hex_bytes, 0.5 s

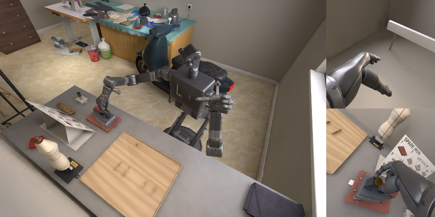R -404 914 805, -3 100 1, -59 -1 -80, 2, tips 2 34 124, 30 58 125, 6 44 70, -10 42 62, -21 40 56. L 197 425 441, -80 -44 -40, -60 59 55, 96, tips 15 12 123, 21 -106 124, 4 -106 125, -13 -107 122, -28 -104 102. Base. Camera 1088, 2 74 67, 100 -3 0

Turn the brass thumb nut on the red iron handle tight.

800800800800800800FFF8818367EA7B67AB7D6800800800800800800800800800800800800800800800000800800800800800800800800800800800800800800800800800800
